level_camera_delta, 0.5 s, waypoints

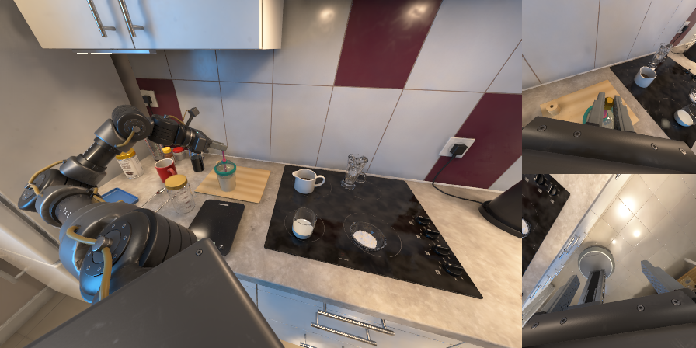R 460 170 -77, 0 100 0, 64 0 -77, 110. L -150 308 604, 70 51 50, 58 0 -82, 16. Base. Head 50 36. Camera 519, 0 59 81, 100 0 0

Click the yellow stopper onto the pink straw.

R500499499 L500495500500500500492 B500500500 E500500
